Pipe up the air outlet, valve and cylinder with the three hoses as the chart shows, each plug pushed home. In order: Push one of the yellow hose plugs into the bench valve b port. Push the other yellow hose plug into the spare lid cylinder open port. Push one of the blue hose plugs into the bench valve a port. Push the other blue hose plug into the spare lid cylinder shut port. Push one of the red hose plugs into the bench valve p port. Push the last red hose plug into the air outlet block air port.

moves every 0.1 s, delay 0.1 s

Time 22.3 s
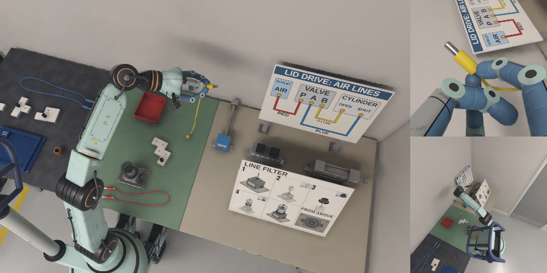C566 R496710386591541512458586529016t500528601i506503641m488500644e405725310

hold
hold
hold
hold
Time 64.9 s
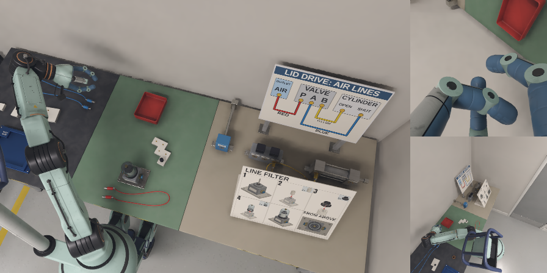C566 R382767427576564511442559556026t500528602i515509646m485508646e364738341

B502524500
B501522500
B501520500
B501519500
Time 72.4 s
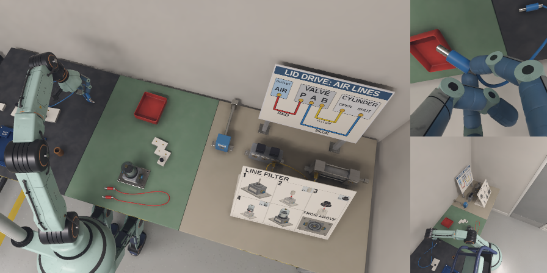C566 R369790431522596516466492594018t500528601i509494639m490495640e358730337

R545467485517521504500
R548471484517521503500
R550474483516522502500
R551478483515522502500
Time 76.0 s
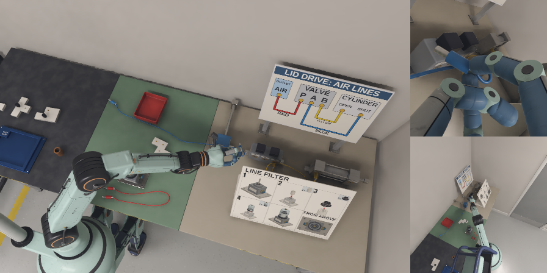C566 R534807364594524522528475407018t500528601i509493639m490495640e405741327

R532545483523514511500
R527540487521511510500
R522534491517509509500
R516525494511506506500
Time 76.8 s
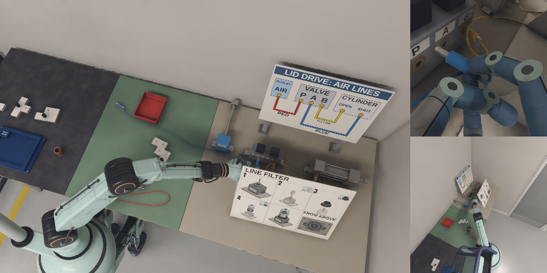C566 R551832356592536513506519402018t500528601i509493639m490495640e424761329

hold
R505505500500503500500
R511511500500506499500
R513514500500506499500
R513513500501504500500
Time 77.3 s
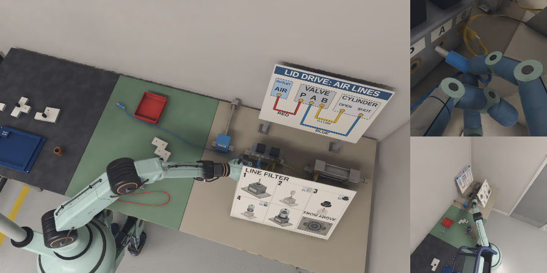C566 R554834356593536509502519402018t500528601i509493639m490495640e426764330

R510509500
R506506501
R503502501
hold
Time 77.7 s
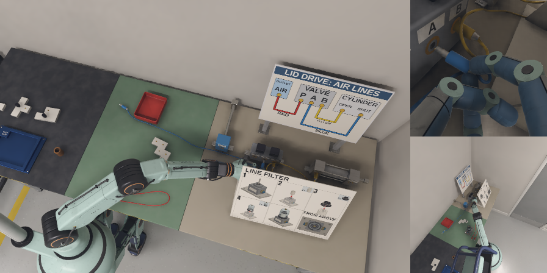C566 R558838356593536506499520402018t500528601i509493639m490495640e429770331

hold
hold
R500501501
R501501502500501500500
R501501504
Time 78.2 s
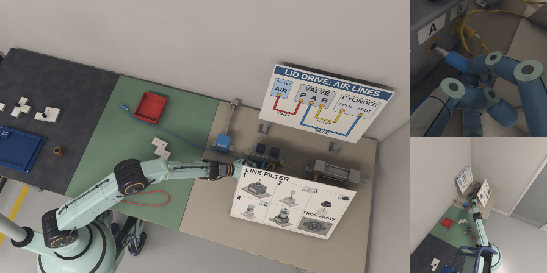C566 R558839356593536506499520402018t500528601i509493639m490495640e430770331

R501500506
R501499508
R501499510
R501499513
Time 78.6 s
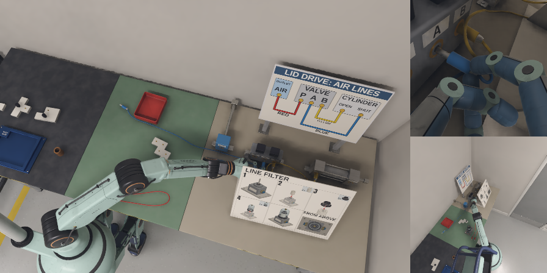C566 R559839357593536505497520402017t500528601i509494639m490497641e430771332

R502499515
R502499517t500500502
R502500519t500499500
R502501520t500500499
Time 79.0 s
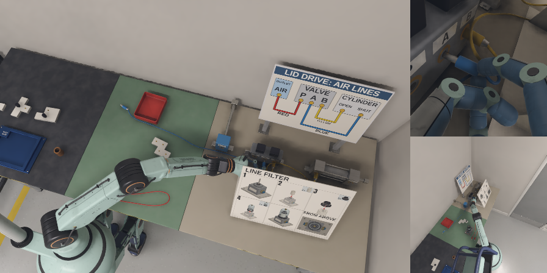C566 R559838360593536504497520402018t500528602i510504642m492507642e430773333

R503502522
R503502523
R502503522t500500501
R502505519m513484489
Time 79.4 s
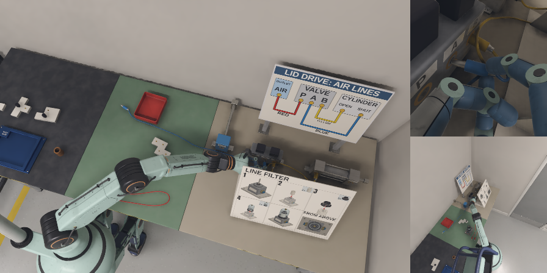C566 R559837365593535504497520402014t500528600i510504642m496503640e430775335

Rt500497505
R501503502t500491508
R500503498t500490507
R500503498t500490507
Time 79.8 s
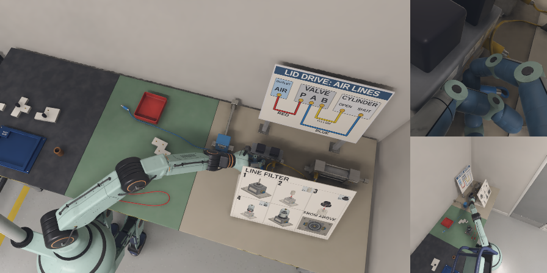C566 R559838365593536507500521402014t500529598i507495639m496494637e430774334

Rt500491506
Rt500492504
Rt500494501
Rt500497497
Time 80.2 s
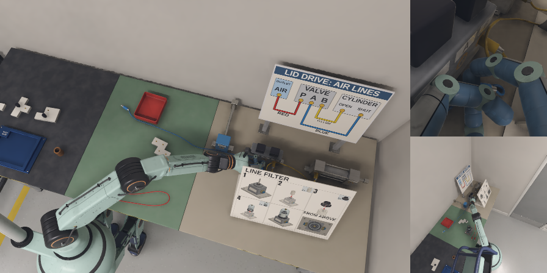C566 R559838364593536507500521402010t500522600i507495639m496494637e430774334

R501501502500500500500t500501494
Rt500504494
Rt500507496
Rt500508501
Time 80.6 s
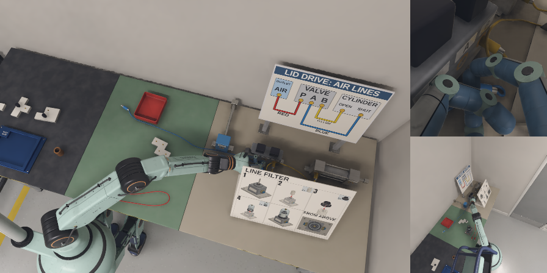C566 R560838365593535509501522402011t500525591i507495639m496494637e430774334

Rt500507508
Rt500501511i492502499m505505502
R499500499t500498509i508514508m489515510
Rt500497503
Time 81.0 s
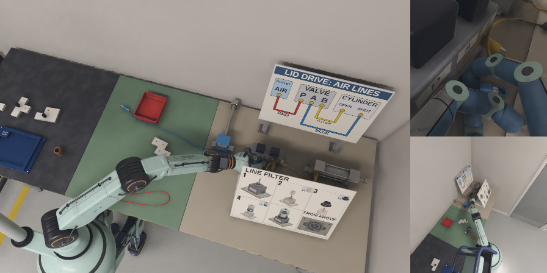C566 R560838365593536508500521402014t500531600i507497641m496496639e430774334

Rt500498500
hold
hold
hold
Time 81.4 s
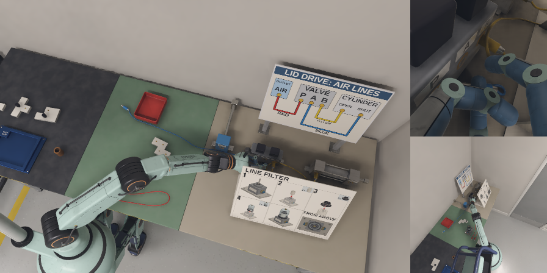C566 R560838364593536507500521402025t500528601i515508646m486508647e430774334

Rt500500501
Rt500500502
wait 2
R499500497
R498499495
R498499495
R498499496
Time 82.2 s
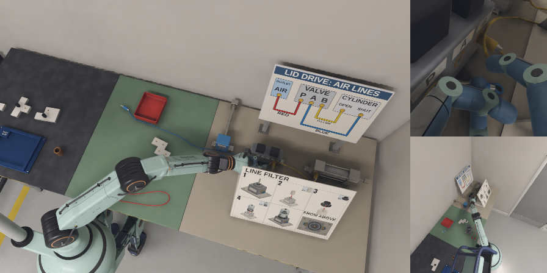C566 R559838363593536507500521402026t500528603i515509646m486508647e430773333

R499500497
hold
hold
hold
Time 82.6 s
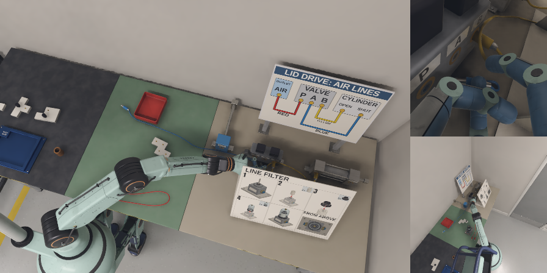C566 R559838362593536507500521402025t500528603i515509646m486508647e429772333

R490496500499499501500
R479491500498498503500
R469487500497495508500
R462485501496492512500
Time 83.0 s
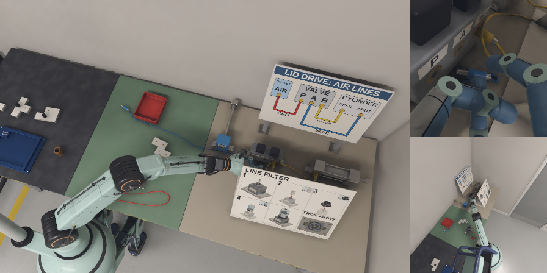C566 R550835362591541510502519402026t500528603i515509646m486508647e424763332

R458484503496490513500
R459486505496489513500
R469491504497491511500
R481495503499494507500
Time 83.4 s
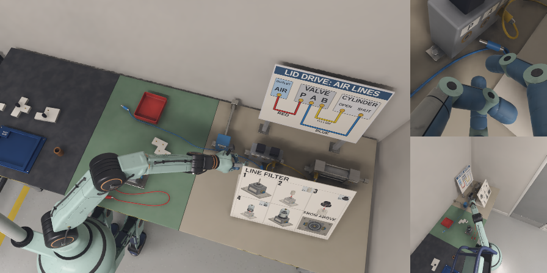C566 R534829365580556520514515402026t500528603i515509646m486508647e413749329

R486496503499495505500
R486497502499496505500
R486496502499497505500
R486496503499497505500
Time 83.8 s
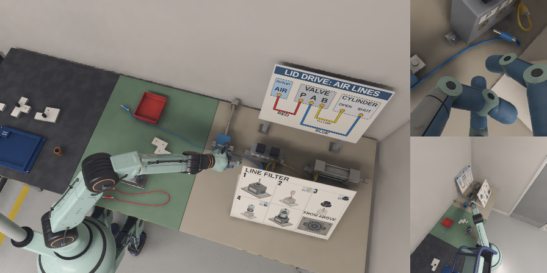C566 R527827366575562524519515403026t500528603i515509646m486508647e409745328

R483496504498496505500
R470491510498492508500
R455487516498488512500
R448486519498486514500
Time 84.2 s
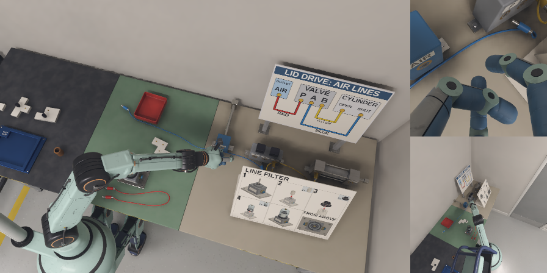C566 R514824371564570531529515405026t500528603i515509646m486508647e402739326

R447487522498485514500
R448488525498485514500
R447489528498486514500
R448491530498487513500
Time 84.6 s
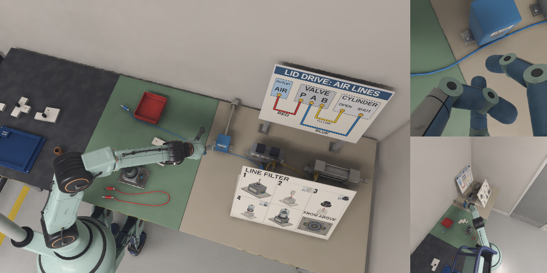C566 R490819382541582540545519413026t500528603i515509646m486508647e392732325

R448493532497487513500
R449495535496486513500
R450497537496487512500
R450499540496487511500
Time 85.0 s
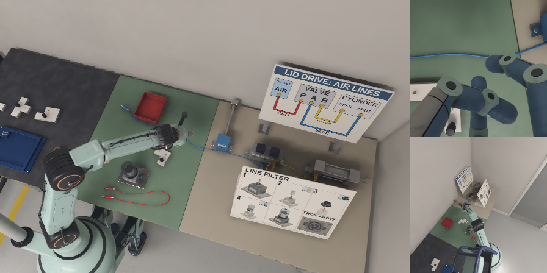C566 R467817396518590540557524421026t500528603i515509646m486508647e387731327

R450501541495487511500
R450504541495486510500
R450507541495486509500
R450508539496486509500
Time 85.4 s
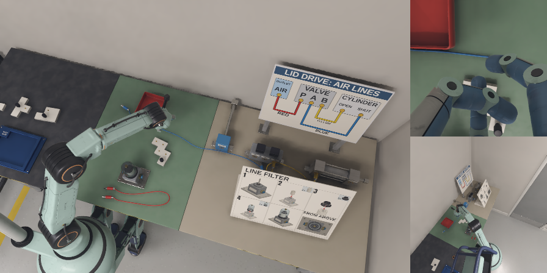C566 R444819414498594534568526432026t500528603i515509646m486508647e386735335

R449509538496485509500
R447510536496484508500
R447511533496484508500
R452512527497486507500
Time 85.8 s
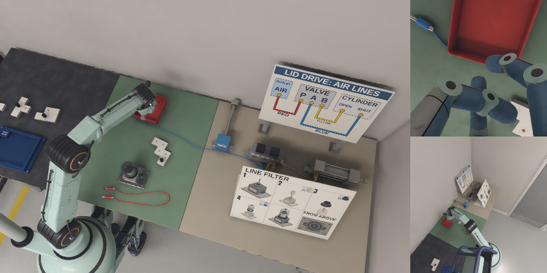C566 R421823429480595525579531447026t500528603i515509646m486508647e385741345

R458513521498487507500
R469511514499490505500
R482509508500495503500
R491506504500498502500
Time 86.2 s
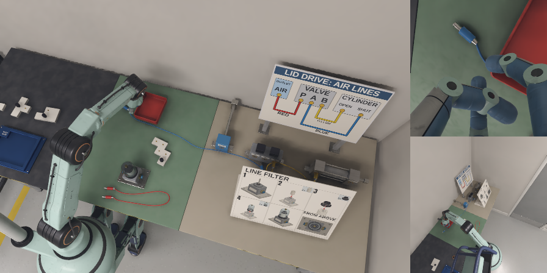C566 R407827435471594519584535458026t500528603i515509646m486508647e384745351

R497502501500499501500
R500500500
hold
R500501500
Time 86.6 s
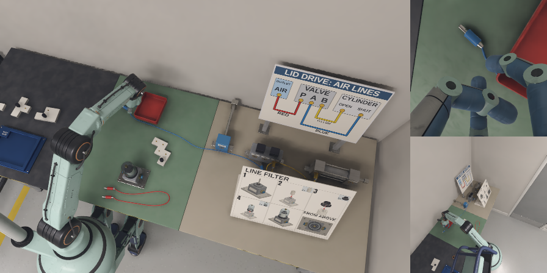C566 R406828436469593518584536459026t500528603i515509646m486508647e384746352

R496507503
R491513505
R488520506
R487524507500499500500
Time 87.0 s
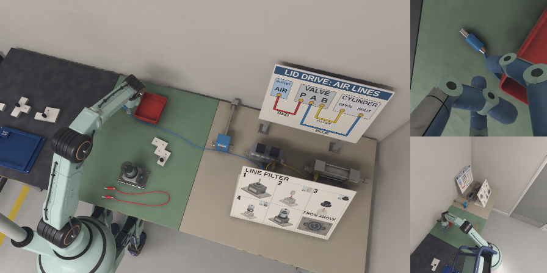C566 R402834438469593518584536459026t500528603i515509646m486508647e383747354

R490527505
R494527503
R497523502
R499518500
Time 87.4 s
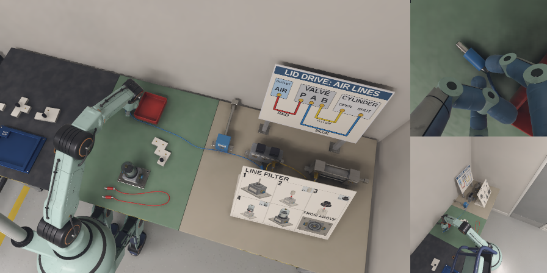C566 R399844439469593518584536459026t500528603i515509646m486508647e383750357

R500513499
R499512500m497504502
Ri501507503m495508504
R498511501i501511505m494513506
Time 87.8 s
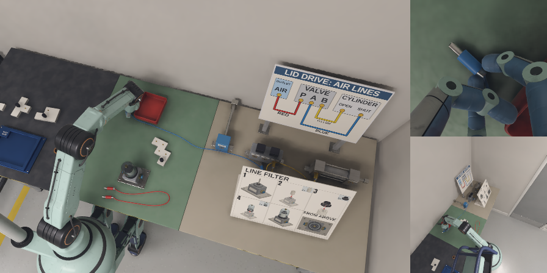C566 R400846439470593519584536460022t500528603i514504644m487504644e384751358

Ri500514504m495517505
Rt500500499i499517504m495520505
R498512500t500500498i501519504m495522505
Ri489505501m509507502
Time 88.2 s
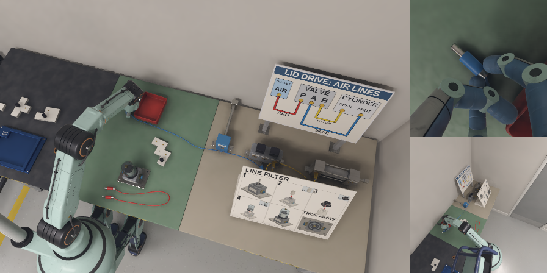C566 R399846440470593519584536460023t500528602i513507645m486507645e384751358

Ri480494489m519495490
Rt500500501
hold
Rt500499502
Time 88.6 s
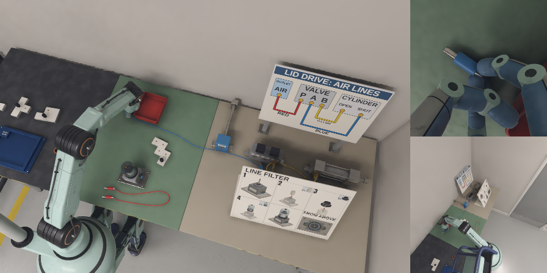C566 R400847439470594519584535459016t500529598i509502642m490502642e384751358

Rt500498503
Rt500497502
hold
hold
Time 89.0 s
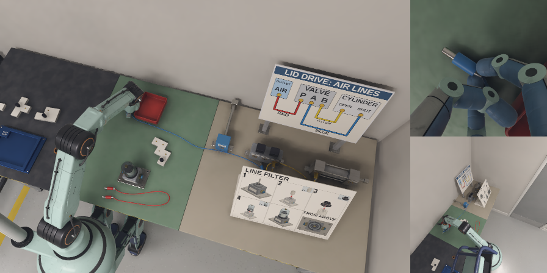C566 R400847439470593519584535459014t500526600i509501642m490501641e384752358

Rt500502499
Rt500502500
hold
Rt500501501
R497505501t500501502
R494497502500500501500
R489487502501501502500
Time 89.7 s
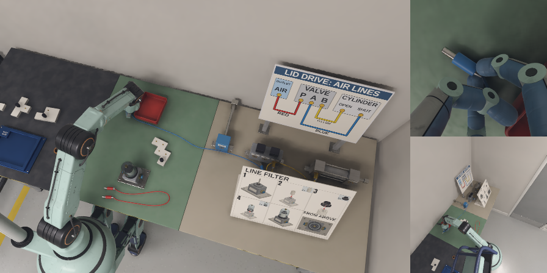C566 R399847439469593518584536459016t500528602i509501642m490502642e384751358

R484473502502501503500i484499491m516499492
R479464501502502504500t500500498i483497490m516497491
R476462501502502505500i483496489m517496491
R473461501503502506500
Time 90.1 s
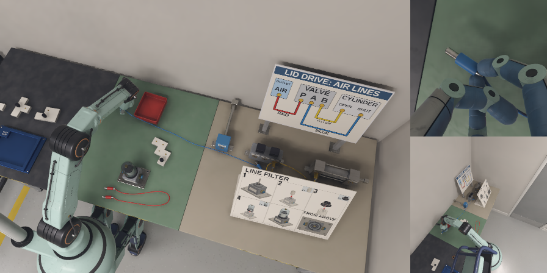C566 R391835440465591522581541458016t500528601i509502642m490504643e379745353

R473462501503502506500i483496489
R472462500503502506500t500500501m518496490
R472463500503501506500
R473463500502501507500
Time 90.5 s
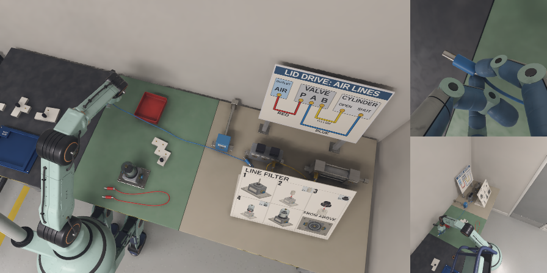C566 R381820440459587527577548458016t500528601i508500641m490503643e375739347

R473462500502501507500
R473462500502501506500
R474462500502501505500
R474462501503501505500
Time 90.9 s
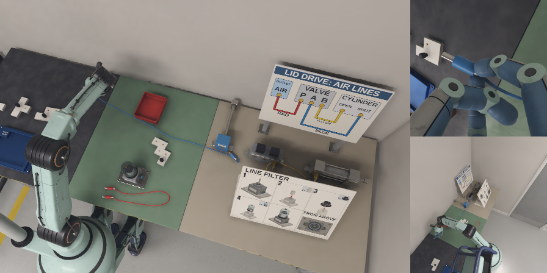C566 R368803440452582530571557459015t500528601i508500641m490503643e371734341

R474461501503501506500
R474461501503502506500
R474461500503502506500
R474462500504501507500
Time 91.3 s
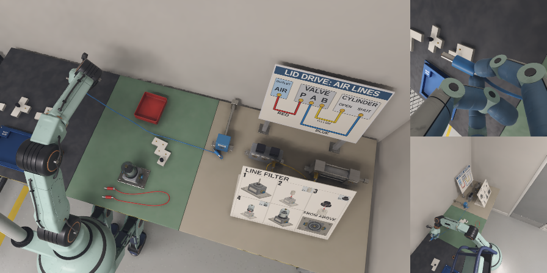C566 R355783441446576536565565460016t500529601i508500641m490503643e366729334

R475462500504501507500
R474462499503502507500
R474462499503502506500
R473463499504501506500
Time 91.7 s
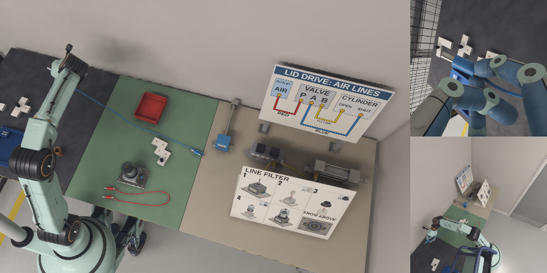C566 R345768441441570540558572462016t500529601i508500641m490503643e364727331

R475468500503501506500
R478473500502501505500
R483480501
R488488502501500502500
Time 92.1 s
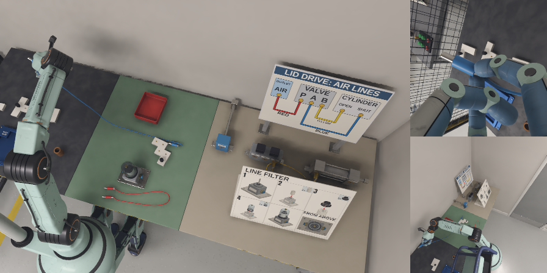C566 R333754441436563544552578464015t500528601i508500641m490503643e362726328

R494495502
hold
hold
hold
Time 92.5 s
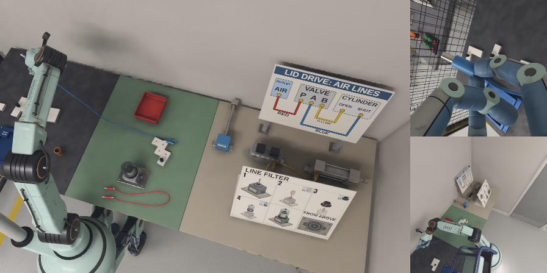C566 R330750441435562545550579465016t500529601i508500641m490503643e362726328

hold
hold
hold
R509491496500501499500
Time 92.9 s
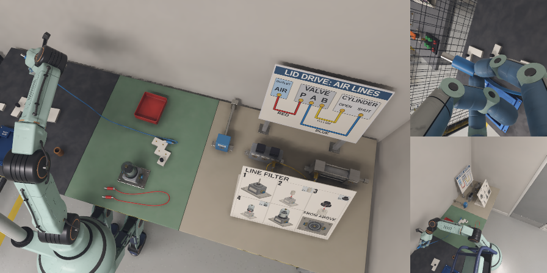C566 R330750441435562545550579465015t500528601i508500641m490503643e362726328

R520482493501502498500
R531476488502505497500
R540474484503508495500
R544472482504510494500
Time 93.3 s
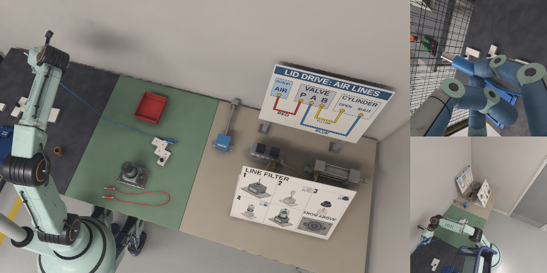C566 R338744438438562548551578464016t500529601i508500641m490503643e363725325

R545472482504512494500
R546473483504513494500
R546474483505513494500
R546473483506513494500
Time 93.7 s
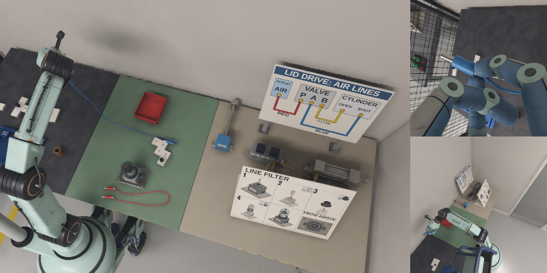C566 R361730430455563563551576459016t500529601i508500641m490503643e361721313

R546473483505513494500
R546474484505513493500
R545475484505513493500
R545476484505513493500
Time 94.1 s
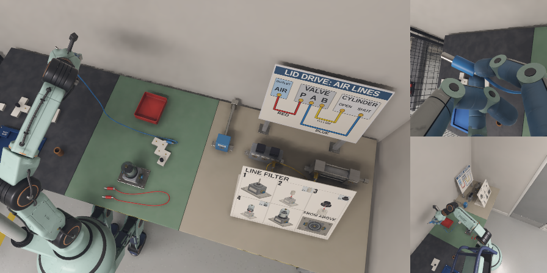C566 R379720423472561574550575457015t500528601i508500641m490503643e360720309

R547476484506514493500
R547477484505514493500
R547478483505514493500
R547480483505514493500
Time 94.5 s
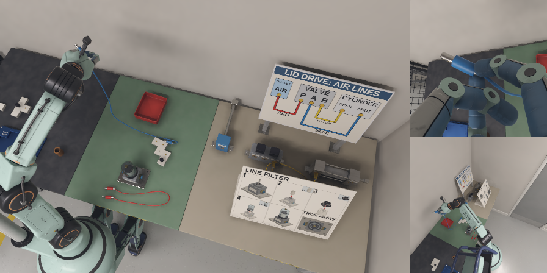C566 R403708415496556583548574452016t500529601i508500641m490503643e358720308

R548481483505514492500
R549483484505514492500
R549484484505515492500
R550486484506515492500
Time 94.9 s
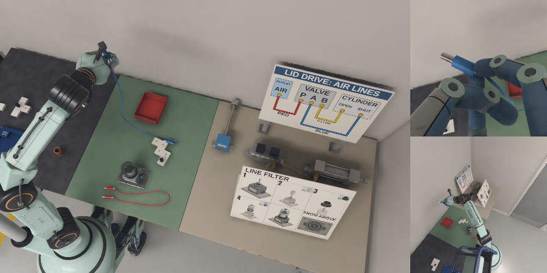C566 R424699408519549585545573448015t500528601i508499641m490503643e359721310

R549487484506515492500
R549487484507515492500
R549487484507514492500
R549488484507514492500
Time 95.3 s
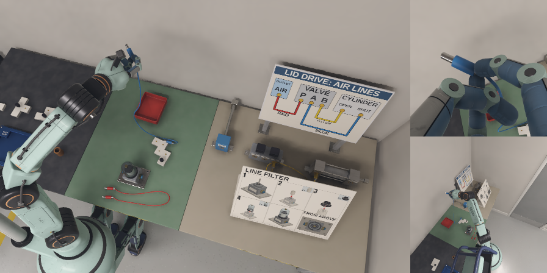C566 R446693400542538583542573446016t500529601i508499641m490503643e362721311

R549489484508514492500
R549489483508514492500
R548489482508514491500
R549489482509514491500
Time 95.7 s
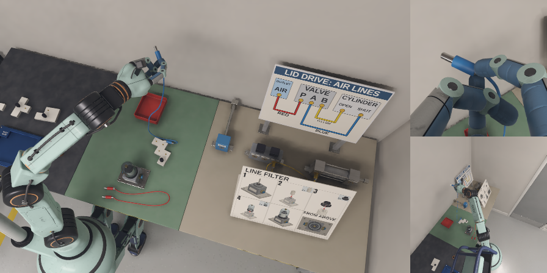C566 R468687393561523576540574446016t500529601i508499641m490503643e366722312

R549489482509513492500
R545489483507511493500
R540490485506509494500
R529493490505505496500
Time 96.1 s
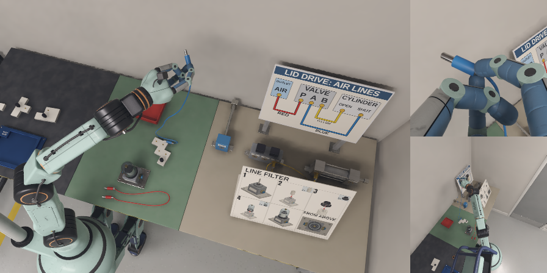C566 R486682385574509567539576447015t500528601i508499641m490503643e373723314

R519495494503503498500
R509497497
hold
hold
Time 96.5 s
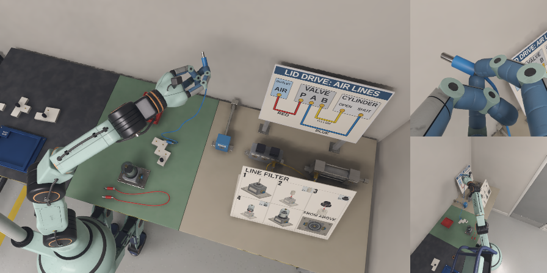C566 R495680382577504563538577448016t500529601i508499641m490503643e379725315

hold
hold
hold
hold
